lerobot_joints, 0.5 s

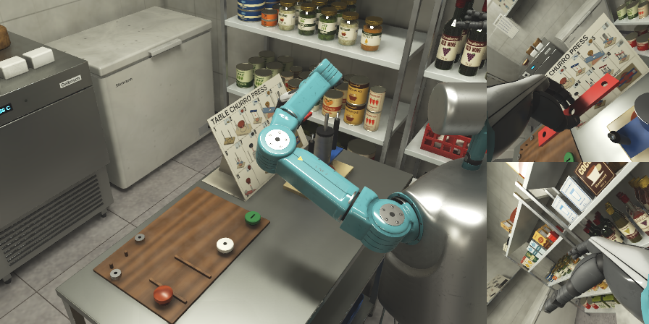R joints 93 42 -7 127 35 -106 120, 499 -316 547, 87 50 3, 50 -87 -2, 96, tips 15 -12 123, 21 106 124, 4 106 125. L joints 121 33 -82 93 68 -104 80, 595 197 268, 0 1 -100, -88 -47 -1, 24, tips 15 -27 124, 24 -66 125, 7 -66 125. Torso joints 210. Base. Camera -437 817 991, 74 -33 -59, -41 -91 0
{"right_j1.pos": 93.3, "right_j2.pos": 42.5, "right_j3.pos": -7.3, "right_j4.pos": 126.5, "right_j5.pos": 34.6, "right_j6.pos": -106.4, "right_j7.pos": 119.7, "right_grip.pos": 100, "right_thumb_x.pos": 15.0, "right_thumb_y.pos": -12.0, "right_thumb_z.pos": 123.1, "right_index_x.pos": 21.2, "right_index_y.pos": 105.6, "right_index_z.pos": 124.3, "right_middle_x.pos": 4.0, "right_middle_y.pos": 106.3, "right_middle_z.pos": 125.3, "left_j1.pos": 120.7, "left_j2.pos": 33.2, "left_j3.pos": -82.1, "left_j4.pos": 92.7, "left_j5.pos": 67.9, "left_j6.pos": -104.3, "left_j7.pos": 80.4, "left_grip.pos": 25, "left_thumb_x.pos": 15.1, "left_thumb_y.pos": -26.9, "left_thumb_z.pos": 124.2, "left_index_x.pos": 24.0, "left_index_y.pos": -66.2, "left_index_z.pos": 125.2, "left_middle_x.pos": 6.5, "left_middle_y.pos": -66.4, "left_middle_z.pos": 125.0, "t1.pos": 209.6, "forward.pos": 0.0, "left.pos": 0.0, "turn_left.pos": 0.0}

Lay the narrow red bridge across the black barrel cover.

{"right_j1.pos": 93.1, "right_j2.pos": 42.5, "right_j3.pos": -7.3, "right_j4.pos": 126.6, "right_j5.pos": 34.6, "right_j6.pos": -106.3, "right_j7.pos": 119.7, "right_grip.pos": 100, "right_thumb_x.pos": 15.0, "right_thumb_y.pos": -12.0, "right_thumb_z.pos": 123.1, "right_index_x.pos": 21.2, "right_index_y.pos": 105.6, "right_index_z.pos": 124.3, "right_middle_x.pos": 4.0, "right_middle_y.pos": 106.3, "right_middle_z.pos": 125.3, "left_j1.pos": 128.8, "left_j2.pos": 13.6, "left_j3.pos": -87.9, "left_j4.pos": 76.6, "left_j5.pos": 74.7, "left_j6.pos": -103.2, "left_j7.pos": 84.8, "left_grip.pos": 10, "left_thumb_x.pos": 17.1, "left_thumb_y.pos": -48.9, "left_thumb_z.pos": 117.3, "left_index_x.pos": 22.5, "left_index_y.pos": -55.5, "left_index_z.pos": 122.1, "left_middle_x.pos": 5.7, "left_middle_y.pos": -55.5, "left_middle_z.pos": 120.8, "t1.pos": 210.3, "forward.pos": 0.0, "left.pos": 0.0, "turn_left.pos": 0.0}
